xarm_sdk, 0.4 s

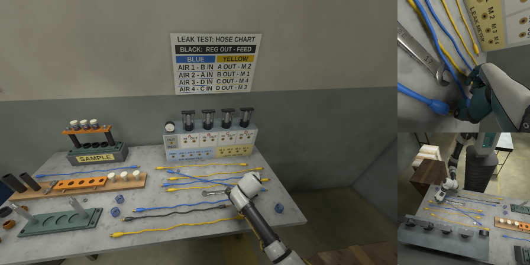R 395 -473 844, -19 -46 -87, 93 -38 0, 18, tips 17 24 106, 17 71 107, 6 44 74, -10 40 66, -22 39 60. Base. Head -22 33. Camera 83 -38 1498, 77 -31 -56, -38 -93 0
arm.set_servo_cartesian([394.9, -472.9, 844.2, 179.8, 29.9, 67.8])
arm.set_gripper_position(161)
arm.move_thumb(16.6, 24.0, 106.0)
arm.move_index(16.8, 70.6, 107.5)
arm.move_middle(6.3, 43.7, 73.9)
arm.move_ring(-9.9, 40.0, 65.9)
arm.move_little(-21.6, 39.2, 59.9)
base.move(0.0, 0.0, 0.0)
head.move(-22.0, 33.1)

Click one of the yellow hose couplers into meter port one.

arm.set_servo_cartesian([408.6, -474.0, 903.5, 179.8, 30.3, 67.3])
arm.move_thumb(16.5, 23.4, 106.0)
arm.move_index(16.6, 70.5, 107.5)
arm.move_middle(6.3, 43.8, 73.6)
arm.move_ring(-10.0, 39.9, 65.8)
arm.move_little(-21.3, 39.2, 60.0)
base.move(0.0, -0.2, 0.0)
